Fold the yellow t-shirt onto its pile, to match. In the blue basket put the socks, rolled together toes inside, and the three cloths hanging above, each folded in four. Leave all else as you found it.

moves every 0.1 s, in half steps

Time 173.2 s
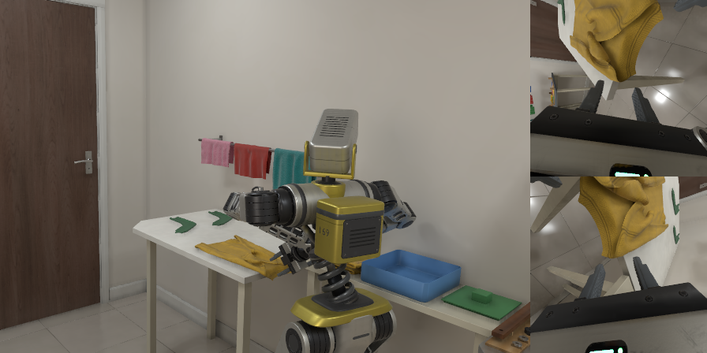C509 R541651693445562556465422552051e635601690 L517651669444562555552578464051e481589643

R506470494468516494500 L503470492494486467500e464458495
R504476496470520496500e487476519 L500476494498482470500e472462498
R502482498472522500496 L496482496500478474496e478470494
R498484502476526504500 L492484497504474478500e480472495
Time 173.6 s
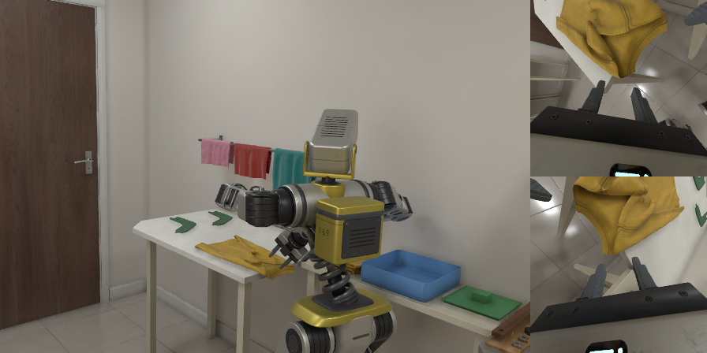C509 R542645692454575548472436572047e633596693 L517645668453575547572564471047e475581642

R495486508479530506500 L488484501505470480500e486466497
R491486513481530509500e487508507 L484486505507468480500e484466495
R487486517481530509497e477502510 L479486508507470480496e479470490
R482486521481530507500 L475486512507470480500e469482486
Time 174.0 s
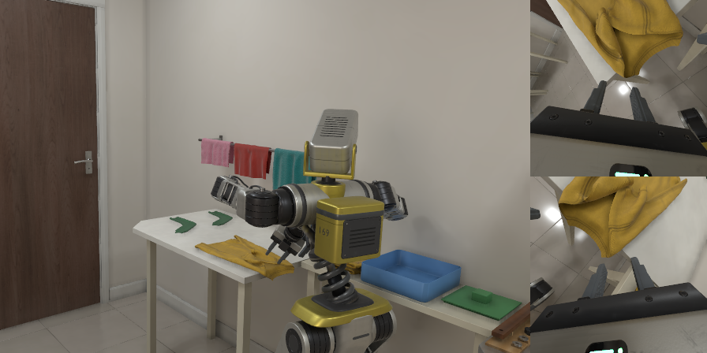C509 R540642695460579546493447585044e629596695 L513642669454579541585553492043e471574641

R478488522481530507500 L471488516507470480500
R476488528481532509500 L466488520507470480500
R472490530481530509496 L462490523507470480497
R467490534481530507500 L458490527507470480500
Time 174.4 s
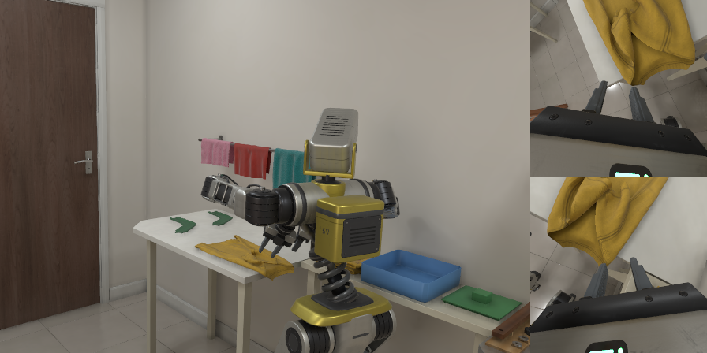C509 R535640700466584543516460590040e622596698 L506639673458584535591540515040e463574636

R463490537481530507500 L454490529507470480500
R461490541481530509500 L449492532507470482500
R457492545481530509497 L447494536507470482497e466498473
R452494549481530509500 L445494538507470480500
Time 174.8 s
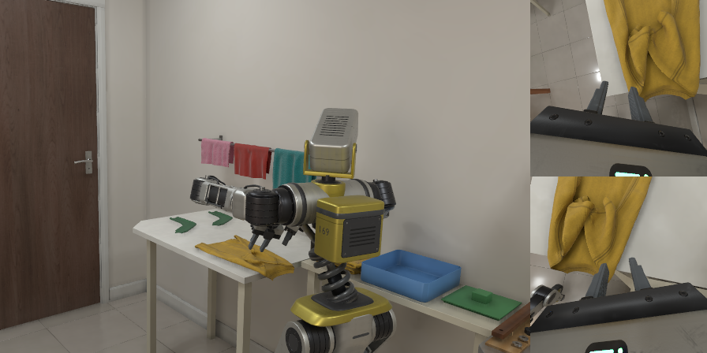C509 R526638709470588538538475589037e613598700 L496638679462587531589526537037e454574630

R450494550481530509500 L441492542507470480500
R448494554481530509500 L437494543507470480500
R446496556481530507497 L434498545507470480497
R446498554483528507500 L436498545507472482500
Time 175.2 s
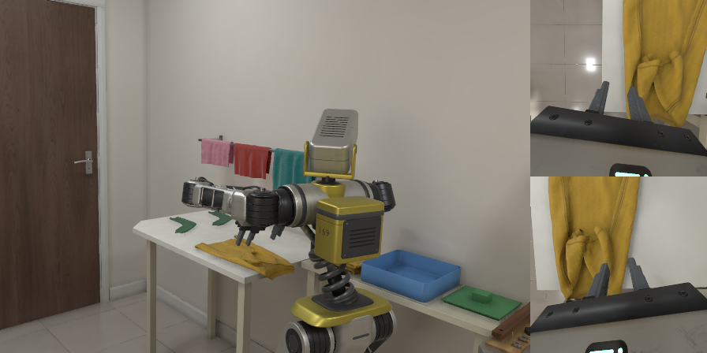C509 R515637720473591531558490581034e601598701 L483637689469591527581511557034e448576624

R448500550485526507500 L441498544507476484500
R457500541490520505500 L451498534505480488500e493500491
R468500532492514503500 L464500527505486492500
R483498519496508504500 L481500515502492496500
